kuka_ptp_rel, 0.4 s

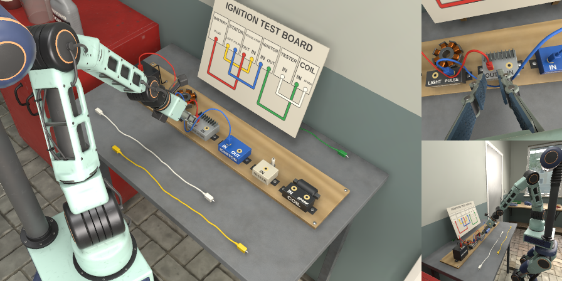R joints -83 25 -44 129 7 1 20, 445 302 90, 56 17 -81, 33 -94 3, 24. Torso joints 342. Base. Camera -77 -603 1123, 38 56 -74, 83 -55 0

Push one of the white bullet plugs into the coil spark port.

PTP_REL {A1 -3.06, A2 -3.14, A3 -2.45, A4 -5.90, A5 -5.93, A6 18.62, A7 -5.95}
